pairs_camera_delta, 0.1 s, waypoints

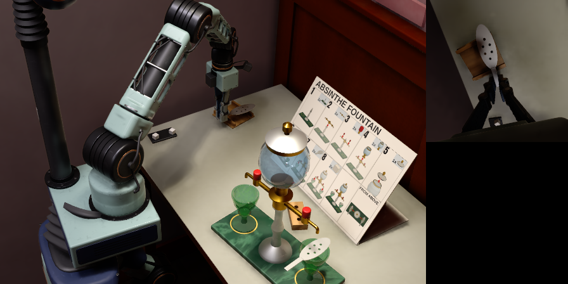R 28 -88 1967, 0 77 63, 52 54 -66, 10. Base. Camera 1222, 0 -77 -63

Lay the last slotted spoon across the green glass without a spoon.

position x=-28 y=-37 z=-74 rotation rx=-0.3 ry=-0.1 rz=+0.3 grip=-10 | base forward=+0 left=+0 turn_left=+0.0
